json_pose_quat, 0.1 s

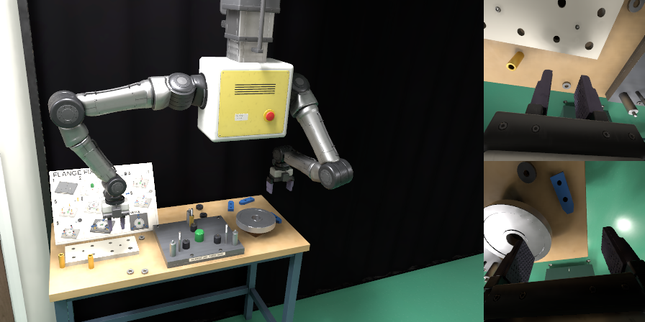R 121 -270 163, 0 0 -100, 0 -100 0, 94. L 58 470 130, 0 0 -100, 0 -100 0, 33. Base. Camera -1325 610 945, 84 -39 -37, -40 -91 7
{"right": {"position": [0.121, -0.270, 0.163], "rotation": [0.000, -1.000, 0.000, 0.000], "gripper": 0.094}, "left": {"position": [0.058, 0.470, 0.130], "rotation": [0.000, 1.000, 0.000, 0.001], "gripper": 0.033}, "base": [0.000, 0.000, 0.000]}

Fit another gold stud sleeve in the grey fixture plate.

{"right": {"position": [0.120, -0.270, 0.163]}, "left": {"position": [0.033, 0.524, 0.118], "rotation": [0.000, 1.000, 0.001, 0.000]}}
